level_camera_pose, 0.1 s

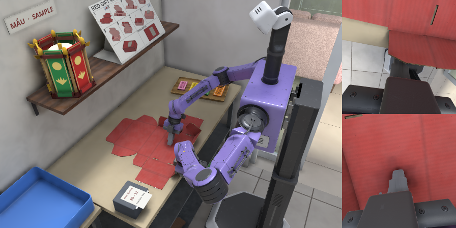R -43 1128 1149, -20 94 -27, -90 -7 43, 0. L 21 1119 919, -2 98 19, 43 -17 89, 0. Base. Camera 1947, -2 63 78, 100 3 0
R489782537480594473410493543000 L505780480498598519543483589000 B500500500

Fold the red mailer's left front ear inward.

R489784537480594473410493543000 L496779485501599517542485589000
